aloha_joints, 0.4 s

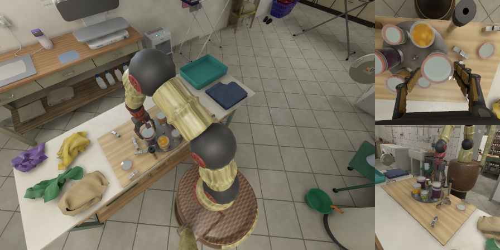R joints -9 20 33 95 0 32 1, 563 86 160, 0 0 -100, -13 99 0, 91. Torso joints 327. Camera 33 152 1003, 42 -31 -85, -59 -80 0
[-0.157, 0.351, 0.576, 1.656, 0.004, 0.558, 0.021, 0.69, 0.327]

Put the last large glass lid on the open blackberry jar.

[-0.158, 0.369, 0.589, 1.650, 0.004, 0.532, 0.022, 0.61, 0.327]
